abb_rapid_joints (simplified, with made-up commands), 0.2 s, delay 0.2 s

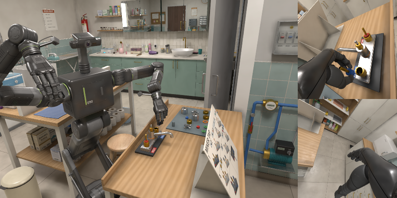R joints 139 65 -83 100 -82 106 -144, 368 -342 464, 0 0 -100, 100 0 0, 96, tips 15 -12 123, 21 106 124, 4 106 125, -13 107 122, -28 104 102. L joints 101 78 -108 134 62 -48 37, 377 233 104, 5 -2 -100, -87 49 -5, 16, tips 15 -31 124, 24 -61 126, 6 -61 125, -10 -42 59, -21 -40 54. Torso joints 328. Base. Camera 1116 -592 703, -65 66 -37, 72 69 -4
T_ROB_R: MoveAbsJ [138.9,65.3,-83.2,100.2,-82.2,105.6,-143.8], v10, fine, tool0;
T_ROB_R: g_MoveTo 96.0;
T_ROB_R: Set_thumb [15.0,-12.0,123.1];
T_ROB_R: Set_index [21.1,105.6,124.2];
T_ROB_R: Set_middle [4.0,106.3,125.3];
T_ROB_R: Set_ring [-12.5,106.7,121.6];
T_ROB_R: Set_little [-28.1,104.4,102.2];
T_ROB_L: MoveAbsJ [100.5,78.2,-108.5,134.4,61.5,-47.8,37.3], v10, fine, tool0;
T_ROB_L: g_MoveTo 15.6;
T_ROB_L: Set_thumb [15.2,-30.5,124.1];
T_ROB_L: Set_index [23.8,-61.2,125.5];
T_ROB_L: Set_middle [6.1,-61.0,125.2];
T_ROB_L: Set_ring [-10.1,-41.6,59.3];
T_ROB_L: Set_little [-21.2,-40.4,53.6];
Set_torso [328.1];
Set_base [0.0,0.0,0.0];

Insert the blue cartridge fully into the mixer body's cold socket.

T_ROB_R: MoveAbsJ [139.0,65.2,-83.2,100.1,-82.2,105.7,-143.8], v10, fine, tool0;
T_ROB_L: MoveAbsJ [100.9,75.8,-109.7,136.1,59.5,-47.6,40.5], v50, fine, tool0;
T_ROB_L: g_MoveTo 0.0;
T_ROB_L: Set_thumb [15.3,-35.3,123.2];
T_ROB_L: Set_index [23.5,-56.9,124.1];
T_ROB_L: Set_middle [6.0,-57.6,123.8];
T_ROB_L: Set_ring [-10.1,-42.0,57.9];
T_ROB_L: Set_little [-21.2,-41.4,52.6];
